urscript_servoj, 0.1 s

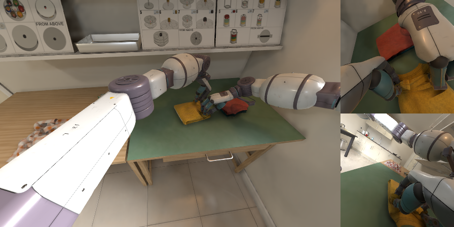R joints -61 115 71 89 157 -57 -98, 688 -307 823, 1 40 -92, 5 92 40, 0, tips 22 51 151, 30 71 154, 6 69 152. L joints 113 -14 -87 38 85 -74 -23, 816 -291 822, -11 38 -92, -25 88 40, 1, tips 23 -49 152, 29 -71 153, 6 -70 153. Torso joints 370. Base. Head -9 46. Camera 235 -12 1321, 69 -10 -72, -15 -99 0
servoj([-1.0710, 1.9990, 1.2335, 1.5467, 2.7468, -1.0021, -1.7062]) # right
rq_move(255) # right
set_thumb([0.022, 0.051, 0.151]) # right
set_index([0.030, 0.071, 0.154]) # right
set_middle([0.006, 0.069, 0.152]) # right
servoj([1.9691, -0.2487, -1.5110, 0.6628, 1.4916, -1.2921, -0.3947]) # left
rq_move(252) # left
set_thumb([0.023, -0.049, 0.152]) # left
set_index([0.029, -0.071, 0.153]) # left
set_middle([0.006, -0.070, 0.153]) # left
set_torso([0.370])
set_base([0.000, 0.000, 0.0000])
set_head([-0.1499, 0.7987])

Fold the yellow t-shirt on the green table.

servoj([-1.0800, 1.9940, 1.2374, 1.5389, 2.7588, -1.0043, -1.7184]) # right
set_thumb([0.023, 0.060, 0.148]) # right
set_index([0.030, 0.064, 0.151]) # right
set_middle([0.006, 0.067, 0.152]) # right
servoj([1.9678, -0.2661, -1.5087, 0.6356, 1.4911, -1.2911, -0.4059]) # left
rq_move(255) # left
set_thumb([0.023, -0.060, 0.148]) # left
set_index([0.029, -0.064, 0.151]) # left
set_middle([0.006, -0.068, 0.152]) # left
set_head([-0.1520, 0.7986])
